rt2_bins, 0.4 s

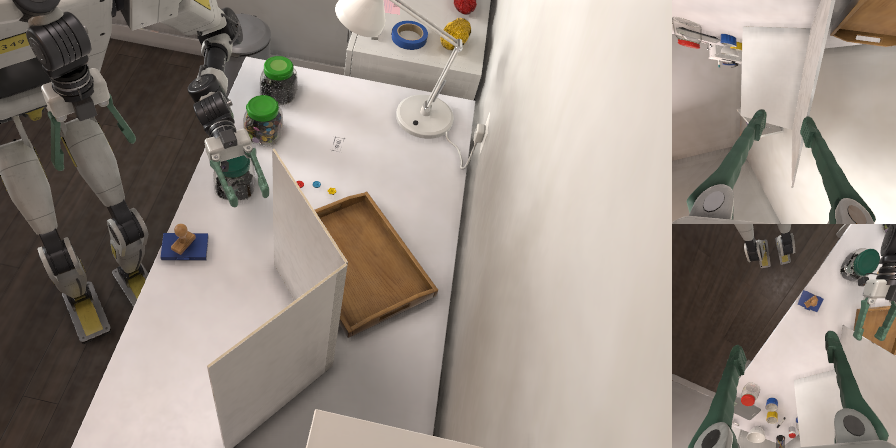R 432 32 446, 0 0 -100, 0 100 0, 124. L 532 299 249, 98 -17 -8, 17 99 3, 56. Camera 1377 -114 1421, -47 37 -81, 54 84 7

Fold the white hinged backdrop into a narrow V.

0 128 128 128 128 128 128 0 135 156 165 121 121 143 140
